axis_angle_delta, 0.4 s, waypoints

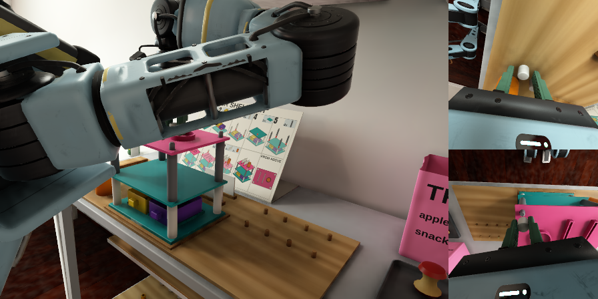R 356 -166 273, 0 0 -100, -24 97 1, 21. L 392 220 27, 6 -25 -97, 97 24 0, 39. Base. Camera -61 -621 417, 76 58 -29, 62 -78 5

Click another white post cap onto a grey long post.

right position: -0.1 0.0 0.0; rotation: -0.05 0.17 0.98 0.1; gripper: 1.2
left position: 0.0 0.0 -0.2; rotation: -0.13 -0.89 0.43 0.1; gripper: 1.2
base: 0.0 0.0 0.0
